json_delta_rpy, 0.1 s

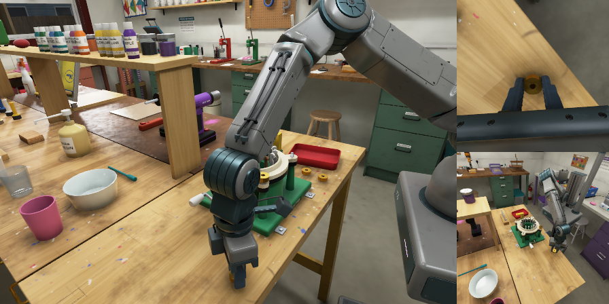R 467 323 876, 0 0 -100, -64 77 0, 27. Camera 316 643 1312, 39 -80 -44, -91 -42 -4

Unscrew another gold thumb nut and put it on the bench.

{"arm": {"position": {"x": 0.1, "y": -0.1, "z": -0.3}, "grip": 0.35}}
